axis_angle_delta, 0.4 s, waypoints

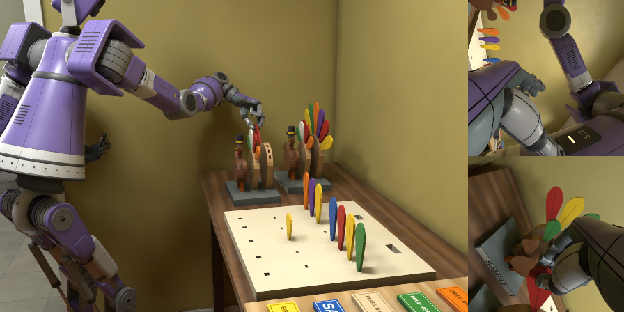R 615 -294 207, -36 -51 -78, 78 -63 5, 1, tips 15 38 124, 24 55 125, 6 53 126, -10 42 56. L 104 34 236, -57 -44 70, -57 82 5, 96, tips 15 12 123, 21 -106 124, 4 -106 125, -13 -107 122. Base. Camera -870 -1258 583, 78 56 -27, 58 -82 -3

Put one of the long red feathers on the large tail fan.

right position: -0.4 -0.4 -0.3; gripper: 0.0; thumb: -0.1 1.1 -0.4; index: -0.2 -0.7 -0.3; middle: 0.0 -0.7 -0.4; ring: 0.0 0.1 0.0
left position: 0.0 0.0 0.0
base: 0.0 0.0 0.0
